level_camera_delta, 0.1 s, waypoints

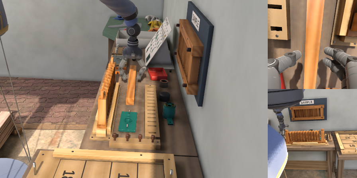R 15 653 1637, 1 100 0, -100 1 2, 58, tips 0 -41 177, 15 39 178, -15 39 178. Base. Camera 698, 2 41 91, 100 -4 0

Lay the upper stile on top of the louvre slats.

R501525500500500500473t500514500i500484500m500485500 B500500500
